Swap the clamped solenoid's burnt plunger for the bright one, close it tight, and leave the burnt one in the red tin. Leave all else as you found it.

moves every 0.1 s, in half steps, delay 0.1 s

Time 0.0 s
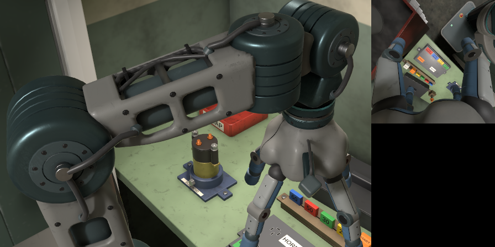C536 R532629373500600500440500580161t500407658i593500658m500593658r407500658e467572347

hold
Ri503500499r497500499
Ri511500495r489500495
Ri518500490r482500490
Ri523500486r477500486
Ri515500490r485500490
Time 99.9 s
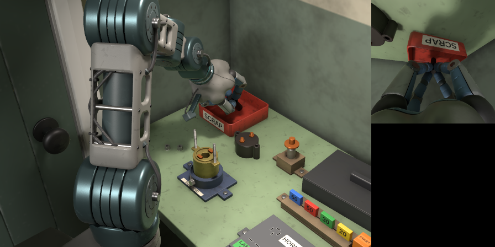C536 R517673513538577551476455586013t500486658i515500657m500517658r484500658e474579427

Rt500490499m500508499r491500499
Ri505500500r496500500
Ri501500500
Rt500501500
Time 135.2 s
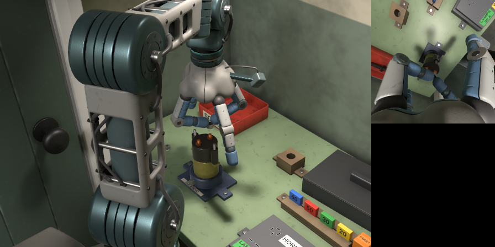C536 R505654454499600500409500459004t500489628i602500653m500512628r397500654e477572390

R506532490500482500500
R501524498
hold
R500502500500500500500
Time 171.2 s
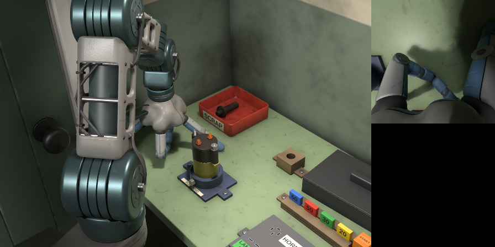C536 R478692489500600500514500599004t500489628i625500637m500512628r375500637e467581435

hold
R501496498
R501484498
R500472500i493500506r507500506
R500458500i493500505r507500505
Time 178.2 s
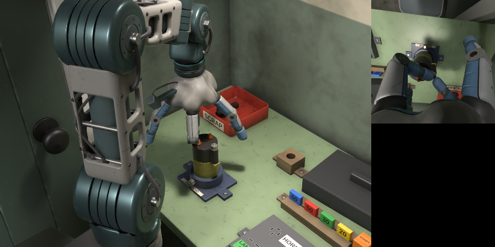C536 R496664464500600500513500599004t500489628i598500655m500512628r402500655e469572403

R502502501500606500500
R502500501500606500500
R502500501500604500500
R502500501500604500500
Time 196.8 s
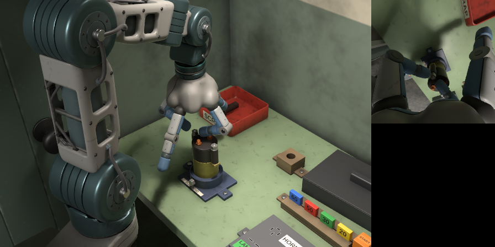C536 R496665465500600500589500454022t500480628i619500643m500520627r380500642e458572409

R502500501500392500500
R500500500500392500500i502500498
R500500500500390500500
R501500498500390500500i501500499
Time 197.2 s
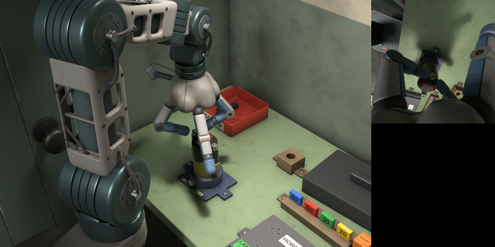C536 R496665465500600500595500531022t500479628i623500639m500521628r376500638e462572407

R501500498500390500500
R500500500500392500500
R500500500500392500500
R500500500498390499500
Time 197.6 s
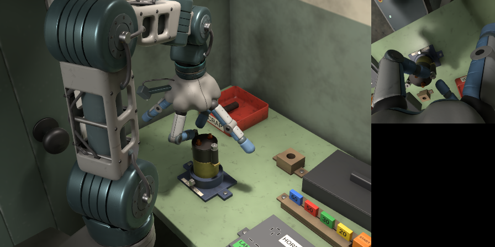C536 R496665465500600500543500590022t500479628i624500638m500521628r376500638e466572405

R500500500498390499500
R500500500500390500500
R500500500500392500500
R500500500500392500500
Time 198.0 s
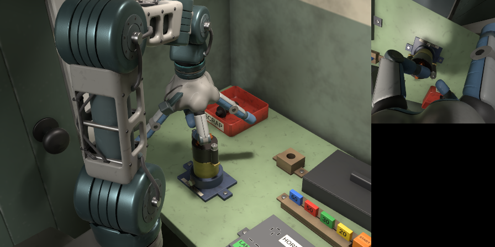C536 R496665465500600500465500594022t500480628i624500638m500521628r376500638e470573403

R498500499500390500500
R500500500500390500500
R500500500500390500500
R500500500500390500500
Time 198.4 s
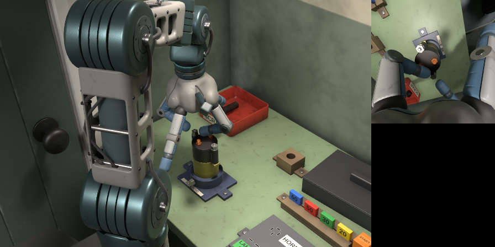C536 R496665465500600500409500540022t500480627i624500638m500521628r376500638e473573402

R500500500500392500500
R500500500500392500500
R500500500500398500500
R501500498500434500500
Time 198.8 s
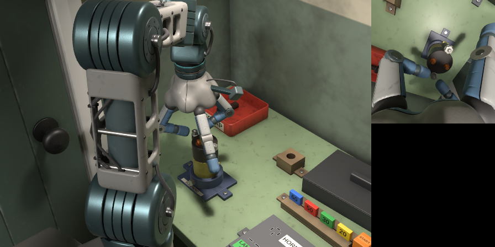C536 R496665465500600500407500463022t500479628i624500638m500521628r376500638e476573401

hold
R500500500
hold
R500500500500500500500
hold
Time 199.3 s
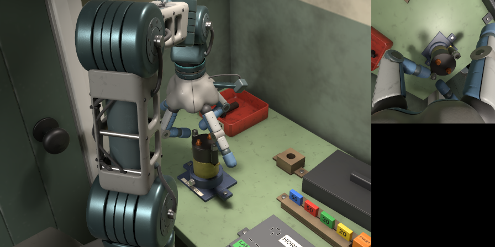C536 R496665465500600500416500446022t500479628i624500638m500521628r376500638e476573400

hold
R500498500t500505500m500495500
hold
Rt500505500m500495500
Rt500505500m500495500
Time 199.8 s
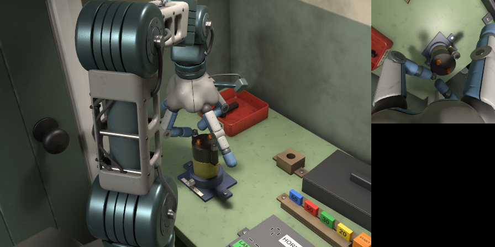C536 R496665465500600500416500446014t500484628i624500638m500517628r376500638e476573400

Rt500505500m500495500
Rt500505500m500495500
Rt500505500m500500499
R500500500t500502498m500497497
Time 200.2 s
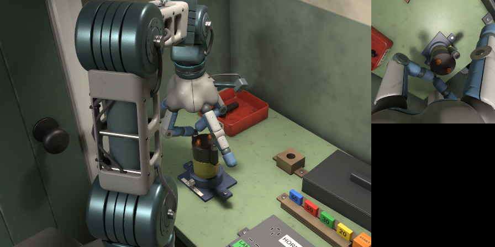C536 R496665465500600500416500446005t500489628i624500638m500513628r376500638e476573400

Ri498500501m500496497r502500501
Ri498500502m500496497r503500502
Rt500502498i497500503r503500503
Ri495500504m500496497r504500503
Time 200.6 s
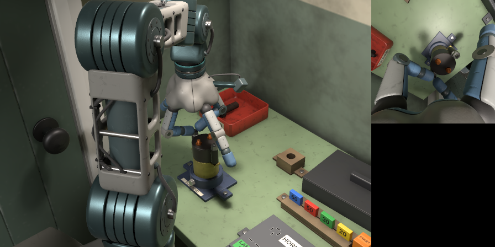C536 R496665465500600500416500446004t500489627i622500640m500512627r378500640e476573400

Rt500503498i496500503m500495497r504500503
Rt500503497i497500502r505500504
Rt500504497i496500503m500494496r504500503
R500500500500508500500
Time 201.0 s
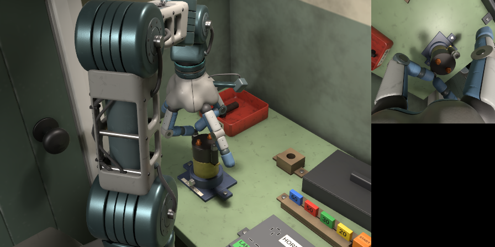C536 R496665465500600500416500446004t500489627i618500643m500512627r383500644e476573400

R500500500500544500500t500504496i496500503m500494495r503500502
R500502500500584500500
R500502500500604500500t500505495i497500502m500493494r503500502
R500500500500606500500
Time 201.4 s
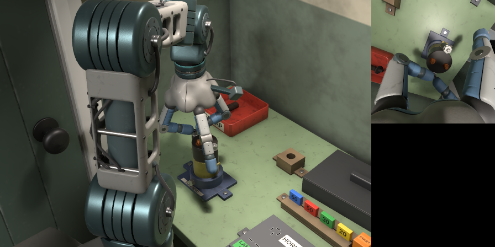C536 R496665464500600500401500483004t500489627i614500646m500512627r386500646e476573400

R500500500500608500500t500506495i497500502m500492493r503500502
R502500501500608500500
R502500501500608500500t500506494i498500502m500491492r502500502
R502500501500608500500
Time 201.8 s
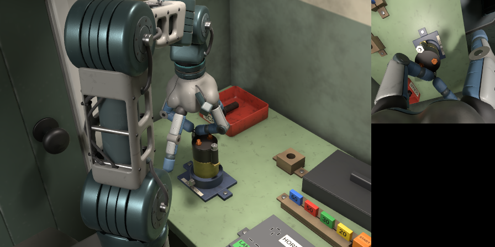C536 R496665464500600500418500558004t500489627i611500648m500512627r389500648e473573401

R502500501500608500500t500507493i498500502m500490491r502500502
R502500501500608500500
R502502501499608502500i500500499m500489490r502500501
R502502501499606502500t500508493i502500498
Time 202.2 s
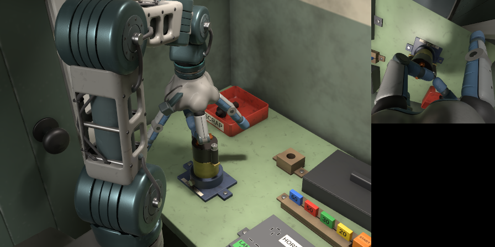C536 R496665464500600500483500599004t500489627i610500650m500512627r390500650e470572403

R502500501500606500500t500508492i501500499m500488489
R502502501500608500500i496500503r503500502
R502502501500608500500
R502502501500608500500t500509491m500487488r503500502
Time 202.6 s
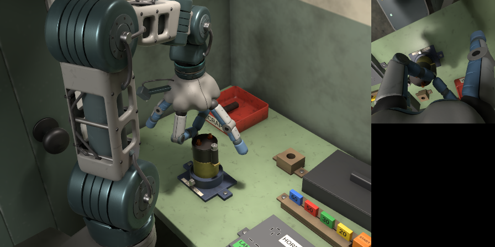C536 R496665464500600500557500582004t500489627i609500650m500512627r393500651e467572404

R502502501500608500500i499500500r503500501
R502502501500602500500
R502502501500578500500t500510490m500486486r502500501
R502502501500552500500i496500502r502500501
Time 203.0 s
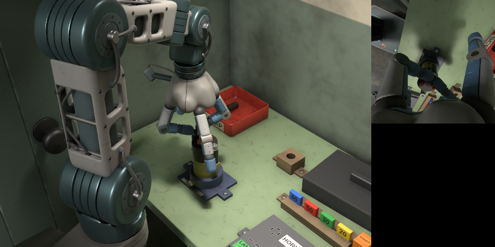C536 R496665464500600500598500521004t500489627i606500651m500512627r396500652e463572407

R502502501500536500500
R502500501500532500500t500511489i495500503m500485485r502500501
R502500501500532500500
R502502501500532500500i497500502m500484484r503500502
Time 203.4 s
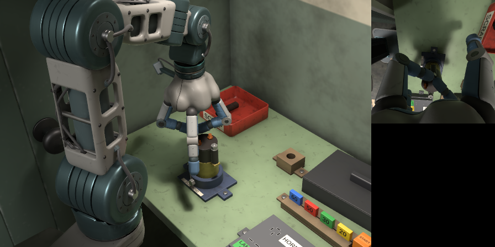C536 R496665464500600500600500493004t500489627i602500653m500512627r398500653e461572408

R502502501500534500500
R502500501500534500500t500512488i497500501m500483483r503500502
R502500501500534500500
R503502500500532500500
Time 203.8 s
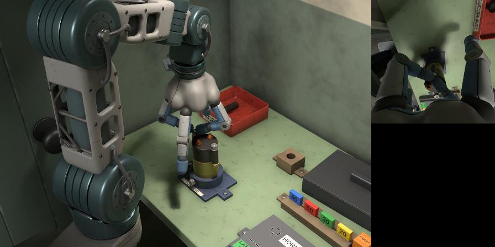C536 R496665464500600500595500469004t500489627i599500655m500512627r401500655e460572408

R503502500500532500500
R502502501500534500500
R502502501500534500500
R502502501500532500500
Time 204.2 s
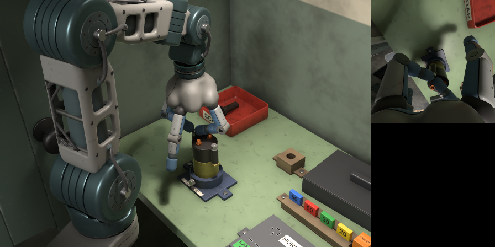C536 R496665464500600500585500448004t500489627i598500655m500512627r402500656e459572409

R502502501500526500500
R503502500502518501500
R503502500502512501500
R500500500500500500500
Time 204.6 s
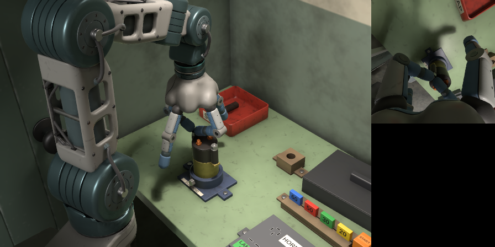C536 R496665465500600501575500434004t500489628i598500655m500512627r402500656e458572410

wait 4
Rt500511489i499500501m500485485r501500500
Rt500505495i499500500m500492494
Rt500499500i500500499m500501500r499500500
Rt500497500i501500500m500503500r499500500
Rt500495500i501500500m500505500
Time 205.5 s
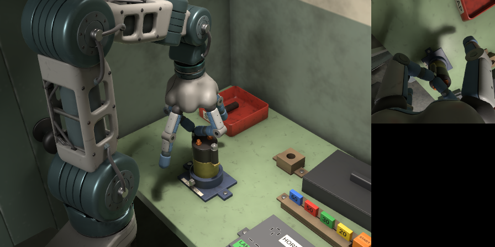C536 R496665465500600500576500435004t500489628i597500655m500512628r402500656e458572410

Rt500487500i509500496m500513500r491500495
Ri515500491m500511500r486500492
Ri515500491r485500491
Ri514500490m500503500r488500492
